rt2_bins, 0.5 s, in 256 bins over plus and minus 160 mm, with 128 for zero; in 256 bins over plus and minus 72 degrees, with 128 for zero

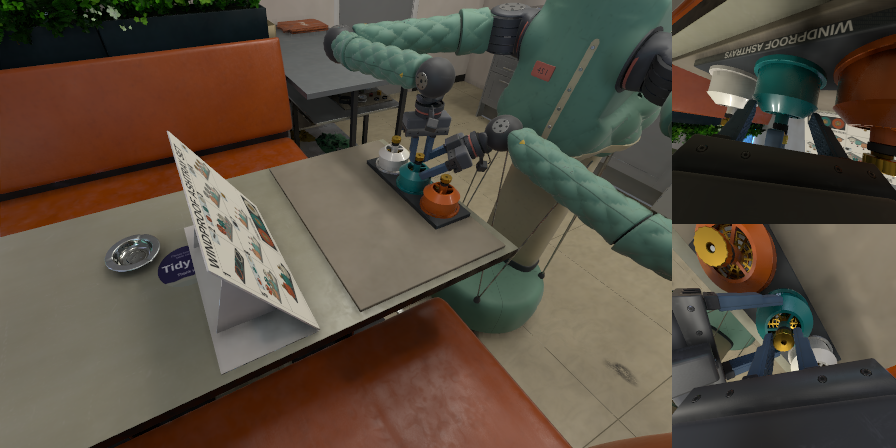R 594 -74 867, 0 0 -100, 88 -48 0, 27. L 582 -60 838, 58 -58 -56, 71 71 0, 74. Base. Camera 1242 450 1351, -43 -60 -68, -82 57 1

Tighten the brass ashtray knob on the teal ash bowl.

0 128 128 127 128 128 30 213 128 128 128 128 128 128 88 128 128 128
